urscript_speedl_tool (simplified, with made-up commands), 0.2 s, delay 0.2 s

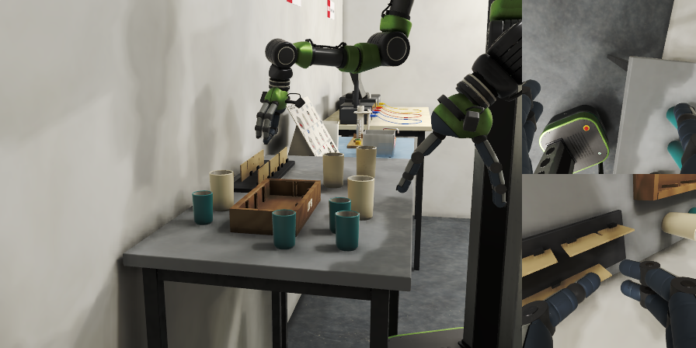R 6 221 1506, -31 84 -44, -27 -52 -81, 19, tips 0 -17 144, 12 19 146, -12 19 146. L 301 219 854, -12 99 -7, -96 -10 26, 126, tips 0 75 145, 12 -74 147, -12 -74 147. Base. Camera 355, 0 21 98, 100 2 0

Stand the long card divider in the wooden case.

right: speedl(in_tool([-0.016, -0.081, 0.019, -0.15, 0.12, -1.55]), a=5)
right: rq_move(209)
right: set_thumb([0.000, 0.000, 0.000])
right: set_index([0.000, 0.000, 0.000])
right: set_middle([0.000, 0.000, 0.000])
left: speedl(in_tool([0.000, 0.000, 0.000, 0.00, 0.00, 0.00]), a=5)
left: rq_move(0)
left: set_thumb([0.000, 0.000, 0.000])
left: set_index([0.000, 0.000, 0.000])
left: set_middle([0.000, 0.000, 0.000])
set_base([0.000, 0.000, 0.00])
